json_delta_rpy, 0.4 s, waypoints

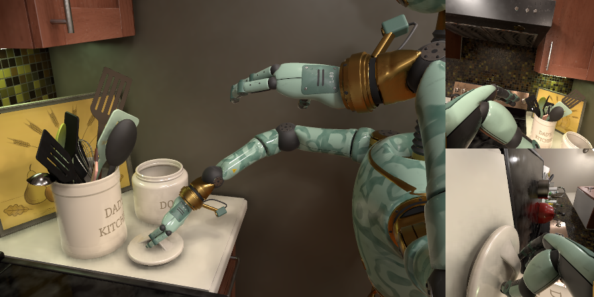R 583 -46 39, 68 -7 -73, 13 99 3, 27, tips 13 12 104, 13 67 105, 6 36 62. L 301 139 436, 49 -71 -50, -87 -43 -23, 81, tips 13 10 103, 18 -89 104, 3 -89 105. Camera 250 625 548, 22 -91 -36, -97 -24 -1

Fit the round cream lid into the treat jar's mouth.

{"right": {"position": {"x": -1.2, "y": 1.2, "z": 1.4}, "rotation": {"roll": 0.0, "pitch": -0.2, "yaw": 0.0}, "thumb": {"thumb_x": 0.0, "thumb_y": 0.1, "thumb_z": 0.0}, "index": {"index_x": 0.0, "index_y": 0.4, "index_z": 0.0}, "middle": {"middle_x": 0.0, "middle_y": 0.3, "middle_z": -0.4}}, "left": {"position": {"x": 0.1, "y": 0.5, "z": -0.1}}}
